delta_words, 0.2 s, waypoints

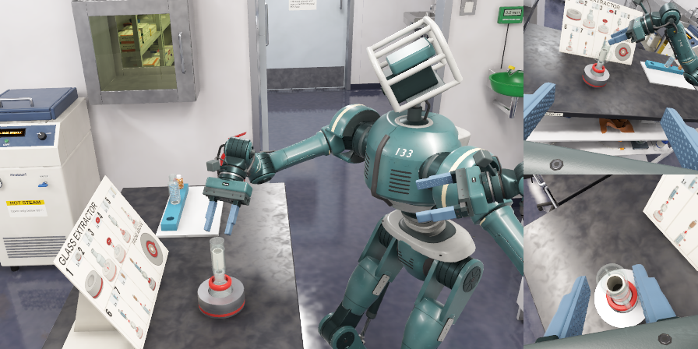R -127 665 1098, -25 72 -65, -93 0 36, 45. L 321 529 965, -91 33 27, 24 -12 96, 110. Base. Camera 887, -1 43 90, 100 3 0

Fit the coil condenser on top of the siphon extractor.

R right 2 up 18 away 27 cw 1 open 5 B500500500
